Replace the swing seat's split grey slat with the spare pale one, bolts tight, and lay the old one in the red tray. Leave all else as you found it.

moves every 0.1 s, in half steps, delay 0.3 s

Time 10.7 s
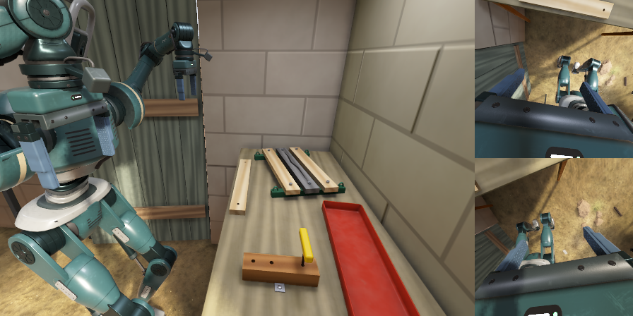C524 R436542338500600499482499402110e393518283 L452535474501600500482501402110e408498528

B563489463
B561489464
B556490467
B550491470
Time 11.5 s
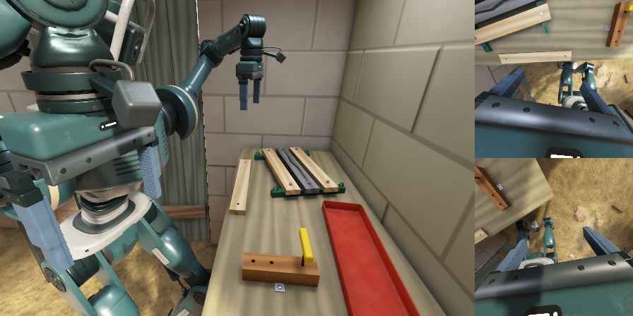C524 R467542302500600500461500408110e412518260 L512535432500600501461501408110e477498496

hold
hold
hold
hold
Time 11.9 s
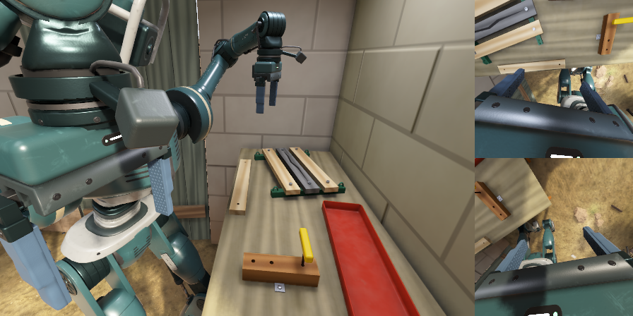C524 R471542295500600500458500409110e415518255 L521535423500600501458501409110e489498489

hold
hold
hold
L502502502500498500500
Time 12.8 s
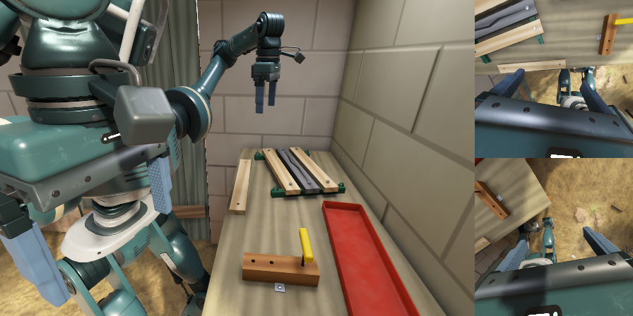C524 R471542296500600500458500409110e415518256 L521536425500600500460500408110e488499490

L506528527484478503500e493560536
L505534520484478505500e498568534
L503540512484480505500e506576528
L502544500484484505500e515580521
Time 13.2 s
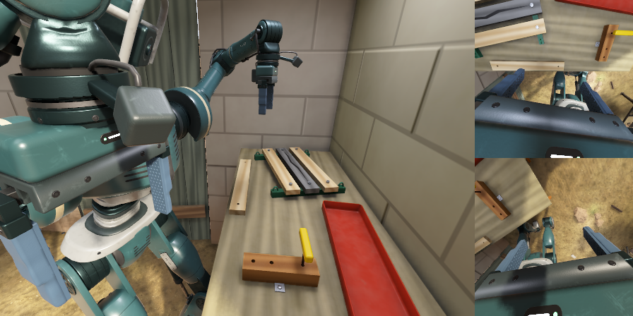C524 R471542296500600500458500409110e415518256 L522539430501600492472493404110e486508497

L501542488483488507500
L500542476485492507500e532576502
L500538466488496505500e538568495
L497534458490500505500
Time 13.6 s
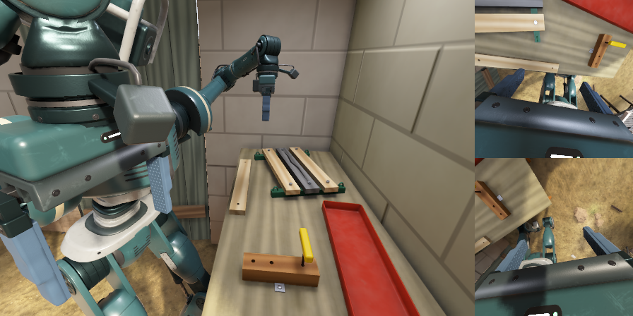C524 R471542296500600500458500409110e414518256 L523547433500598479487479403110e487524503

L493528451492502503500e550556477
Re500500500 L492524449496504502500e554548470
L494518449498506500500e552534470
L491512455498506498500e542522471
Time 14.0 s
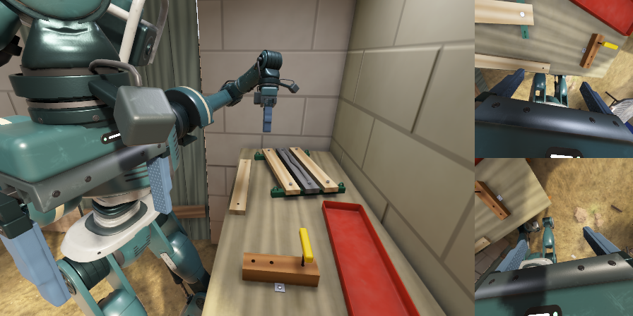C524 R471542296500600500458500409110e414518256 L523556427496595469492469405110e494539502

L491508461498506498500e536514473
L492506469500506498500e530506476
L493504479
L497502488500502500500
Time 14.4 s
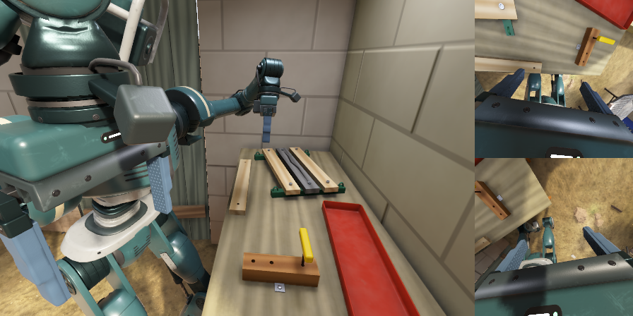C524 R471542296500600499458499409110e415518255 L521560416495594467488467406110e505547496

hold
hold
hold
hold
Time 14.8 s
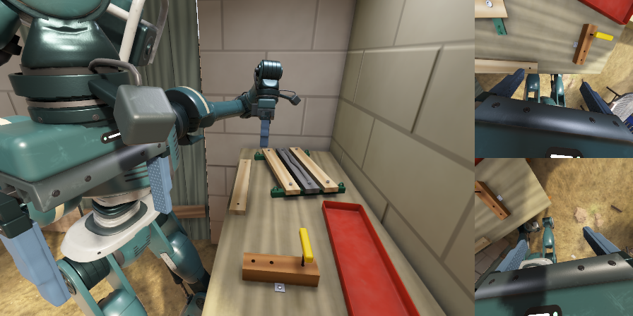C524 R471542296500600499458499409110e415518256 L520561411495594467485467407110e510548492

L502500498
L507502490
L516504479498500504500
L524508468498498506500e528508472
L531512456497498508500
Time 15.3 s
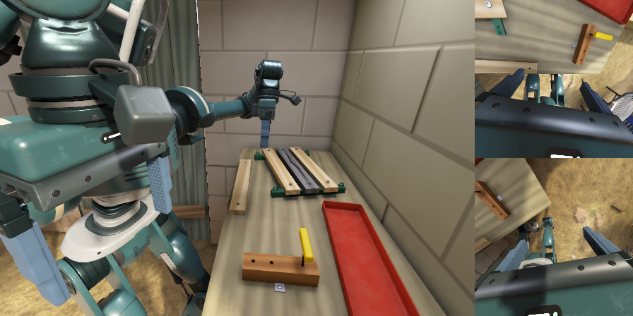C524 R471542296500600499458499409110e415518256 L520561411494594467485467407110e510548492

L536516444499498508500
L539524433501498508500e551520433
L540530421503498508500e552514423
L534534414508500507500e550510413
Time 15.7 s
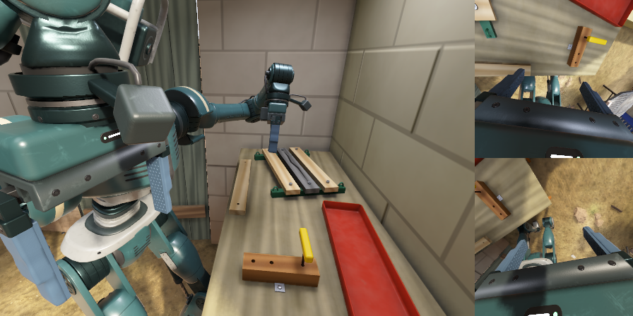C524 R471542296500600499458499409110e415518255 L526563403490593466488465407110e517551485

L529538408512500503500e547510405
L525542404516500499500e544502395
L519546403518500497500e536496394
L513546407519500493500e525496398
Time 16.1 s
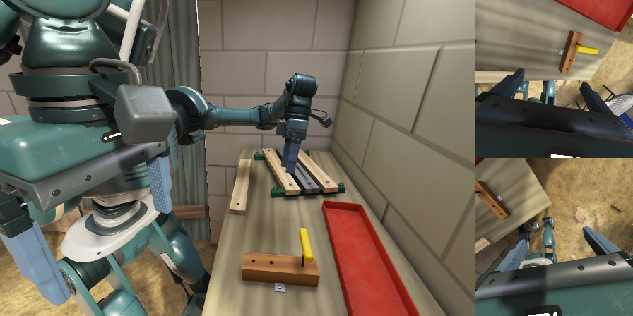C524 R471542296500600499458499409110e415518256 L534570386484594470490468406110e528555469

L506542414519500489500e517492399
L503538424519500487500e511486407
L503534436519500485500
L500528446515502485500
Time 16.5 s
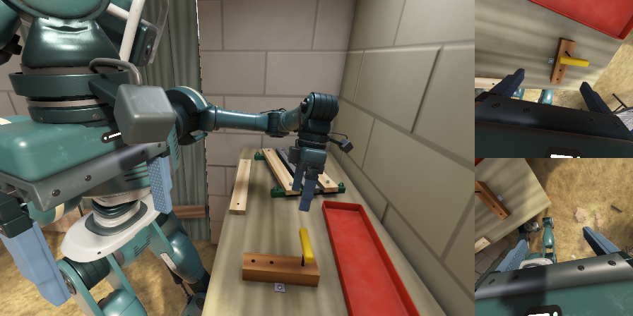C524 R471542296500600499458499409110e415518256 L538579366487598483490482402110e535554446

L499520458511502487500
L500514472509500491500
L501508484504500494500
hold
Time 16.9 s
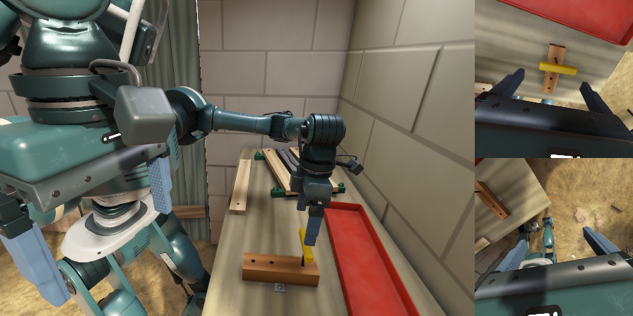C524 R471542296500600499458499409110e415518256 L538585353495600495488495401110e537552427

L500500498500500500500
hold
hold
hold
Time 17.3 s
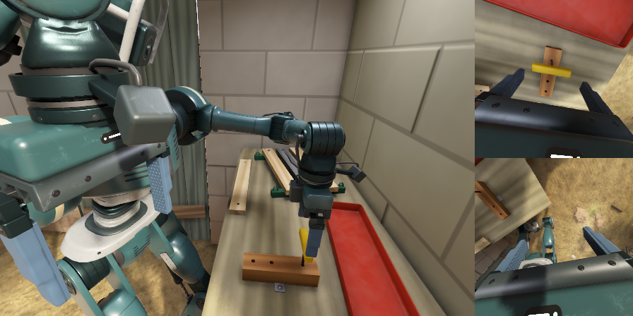C524 R471542296500600499458499409110e415518256 L538588349500600500488500401110e536551421

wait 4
L504516504502500498500e502492506
L506534506502498496500e503486512
L507546509502498498500e501502510
L508548507502498498500e499516508
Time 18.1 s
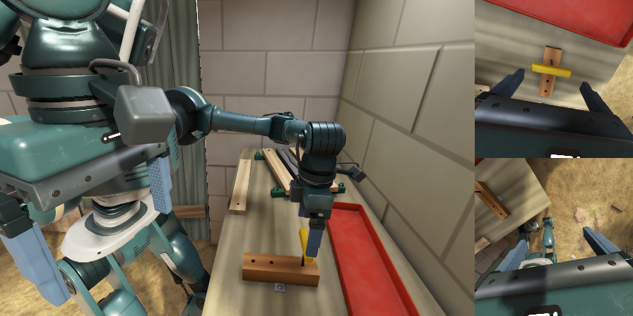C524 R471542296500600500458499409110e415518256 L538588349500600500488500401110e536551421

L504550504
L500548502
L500536500
L500522500
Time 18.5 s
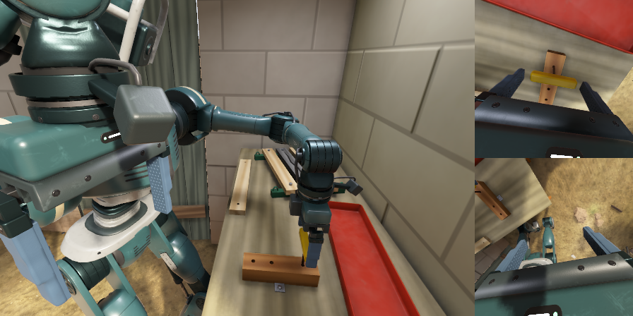C524 R471542296500600499458499409110e415518256 L540596351501600502489502401110e536551423

hold
hold
L500500500500500500460
L500500500500500500460
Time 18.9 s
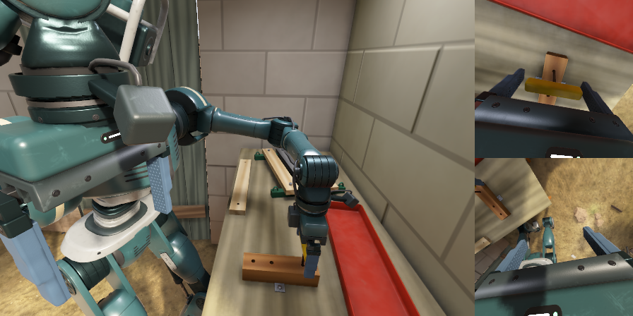C524 R471542296500600500458499409110e415518256 L540604351502600502490502401110e536555424

L500500500500500500460
L500500500500500500460
L500500500500500500460
L500500500500500500490
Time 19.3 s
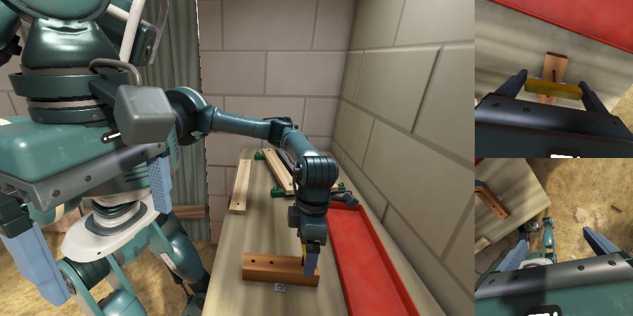C524 R471542296500600499458499409110e415518256 L540604351502600502490502401095e536555424

L500500500500500500490
L500500500500500500490
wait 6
L500482500
L500462500
L500446500
L502442506
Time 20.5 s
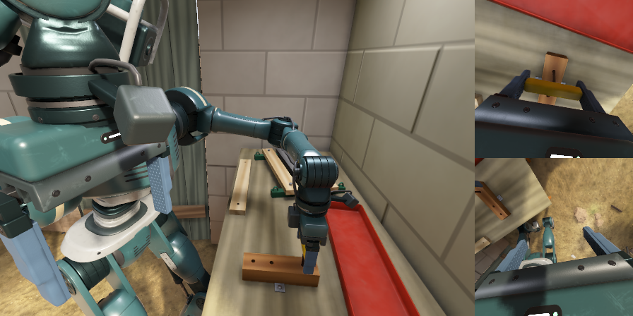C524 R471542296500600500458499409110e415518256 L540604351502600502490502401089e536555424

L504446528500494500500
L508456559500488500500
L513472593500484500500e503468592
L516486615500480500500e496472616
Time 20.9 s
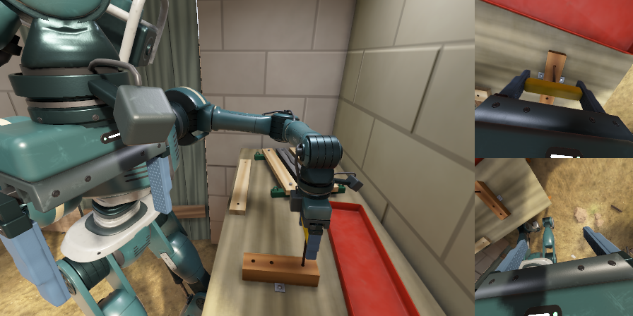C524 R471542296500600500458500409110e415518256 L540594351502600502490502401089e536550424

L517492628500478502500
L517494630500478502500
L519494632500476500500
L517494630500476500500
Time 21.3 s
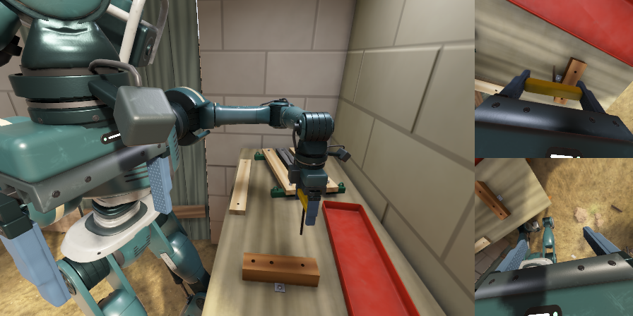C524 R471542296500600500458500409110e415519256 L543588373502600501503501400089e537545442

L517494630502478500500
L519494632502478500500
L517494630500478500500
L517494630500476500500
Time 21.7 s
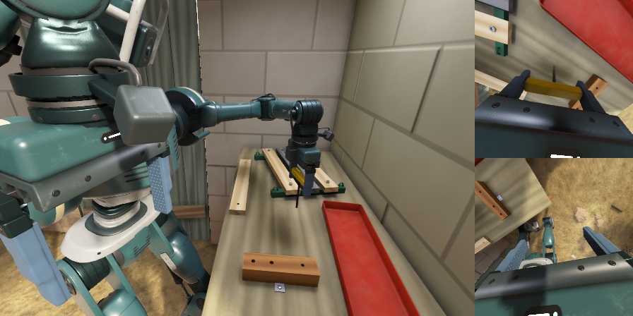C524 R471542296500600500458500409110e415519256 L546586397502600501518500402089e529545468

L517494630502476502500
L519494630502478502500
L519494632500478500500
L517494632500478500500
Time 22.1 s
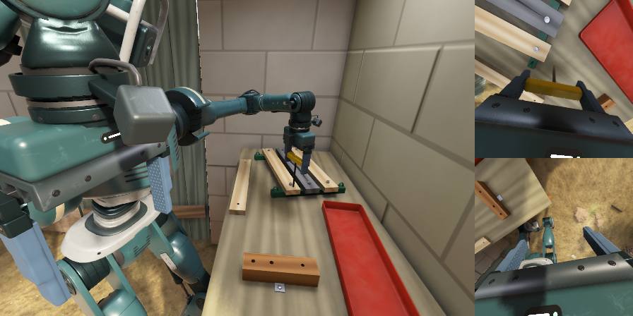C524 R471542296500600500458500409110e415519256 L550585429502600501537500407089e513544489

L517492630500476500500
L517492628502476500500
L517494628502478500500
L517494630500478500500
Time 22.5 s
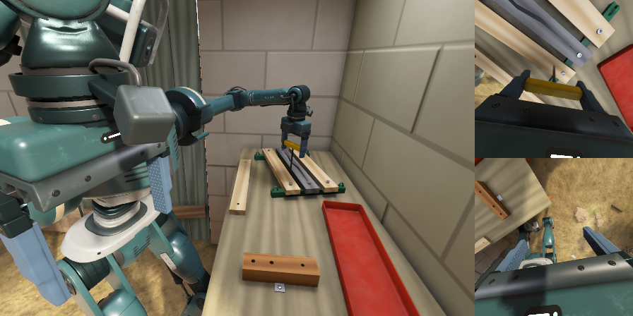C524 R471542296500600500458500409110e415519256 L553584457500600500552500414089e497543501

L517494630500478498500
L519494630502478498500
L519494628502478500500
L517494628502476500500
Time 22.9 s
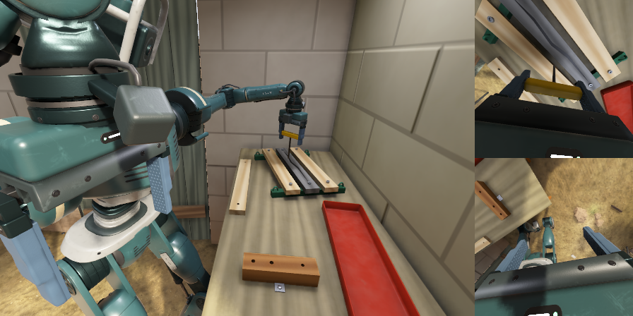C524 R471542296500600500458500409110e415519256 L557582485500600500566500425089e487541505

L517494626502476500500
L517494622502478500500
L517504601500482500500
L513516577502488500500
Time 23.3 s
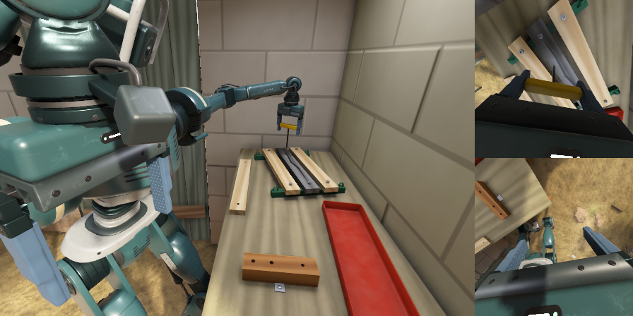C524 R471542296500600500458500409110e415519256 L560581513501600500578500437089e487541506

L507522543502494500500
L503520512
L502512498
hold
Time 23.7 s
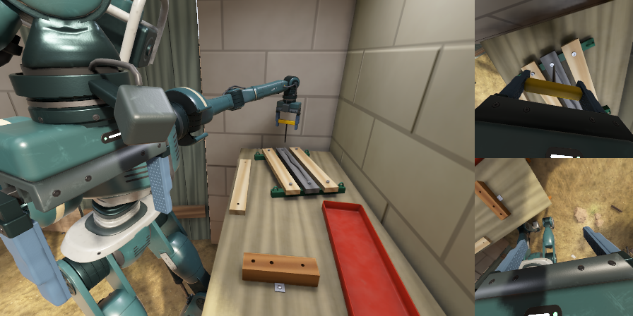C524 R471542296500600500458500409110e415519256 L563583533500600500585500447089e496542502

hold
L502500498
hold
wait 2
L489510489497500492500
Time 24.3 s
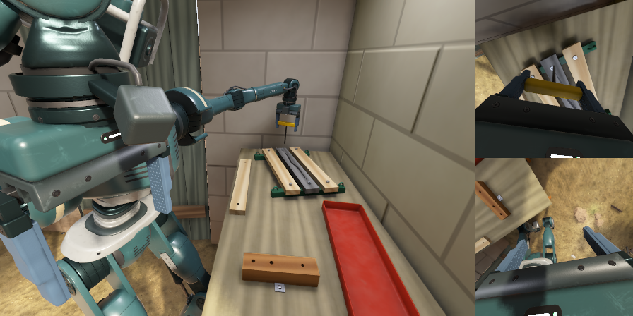C524 R471542296500600500458499409110e415519256 L563585534500600500585500447089e497542501

L477522480491500485500
L475524486489498485500
L484520497491500487500
L494516502494500494500
L498510502
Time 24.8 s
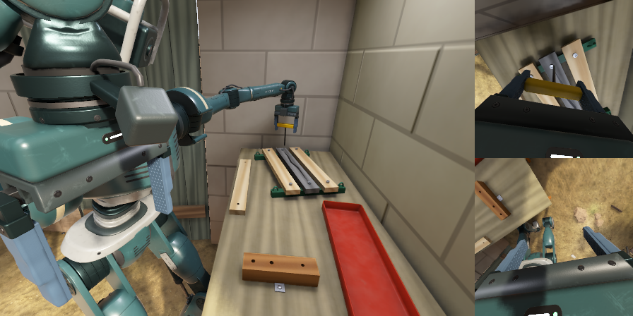C524 R471542296500600500458499409110e415519256 L562586532504600499585496447089e489541505

L498506500
L498504502
L496504502
L494504504502500504500
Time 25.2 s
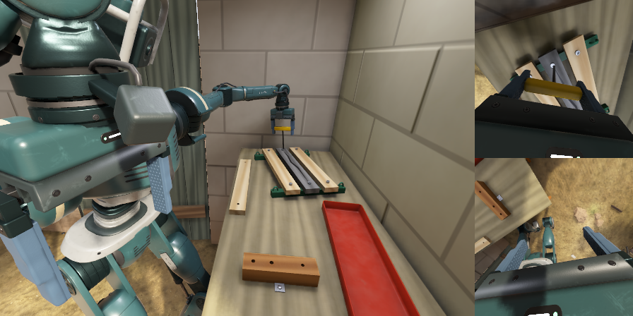C524 R471542296500600500458499409110e415519256 L559590531511599493584487448089e484539507

L496504502505500508500
L502504498507496513500
L508502497507476513500
L508502495505454512500
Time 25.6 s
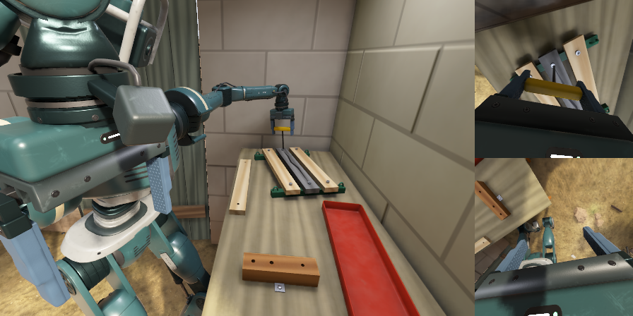C524 R471542296500600500458500409110e415519256 L558591532512599494584487448089e483539507

L508502495503430510500
L506502496502414504500
L504500498500404500500
L504502498500400498500
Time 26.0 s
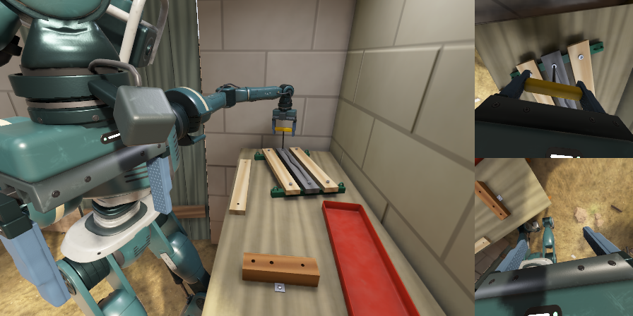C524 R471542296500600500458499409110e415519256 L560591531503600499593497463089e488540505

L504502498500406498500
L504504498500418498500
L502504498500450498500
hold
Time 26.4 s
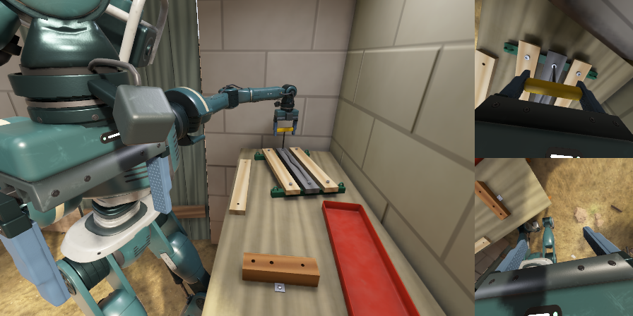C524 R471542296500600499458500409110e415519256 L560591530500600500595500530089e491541504

L502504500
hold
L502502500500492500500
L502500500500452498500
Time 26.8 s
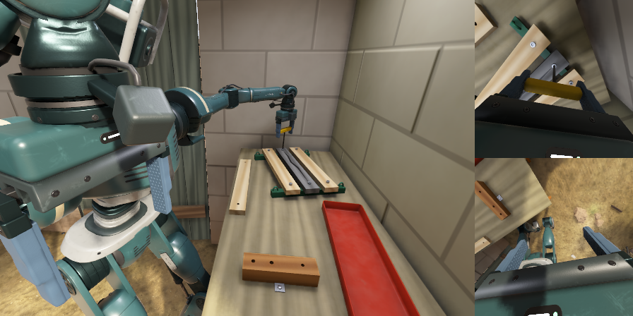C524 R471542296500600499458499409110e415519256 L561592530500600500576500565089e491541504

L502498500500408498500
L502498500500386498500
L502498500500382498500
L500498500500384498500
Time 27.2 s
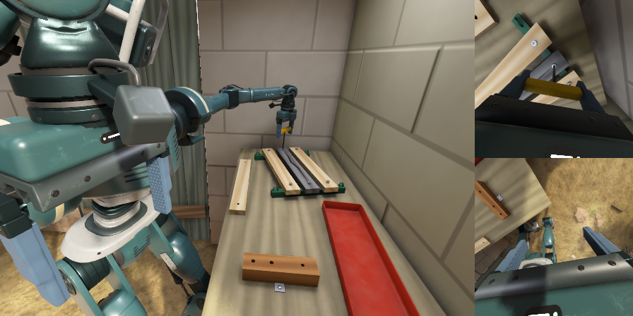C524 R471542296500600500458500409110e415519256 L561592530500600500566500575089e491541504

L500498500500384498500
L500498500500384498500
L500498500500384498500
L500498498500382498500e500504502
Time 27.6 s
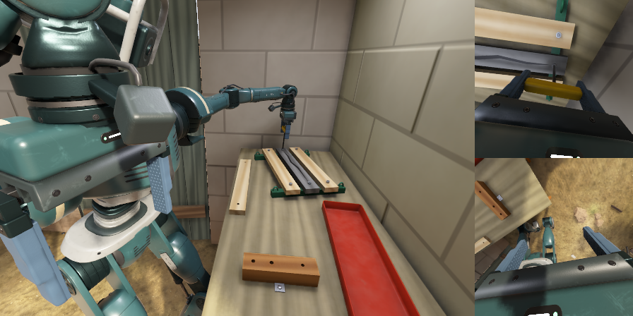C524 R471542296500600499458499409110e415519256 L561592530500600500486500599089e491541504

L500498498500382498500
L500498498498382498500
L500498498498382498500
L500498498498382498500
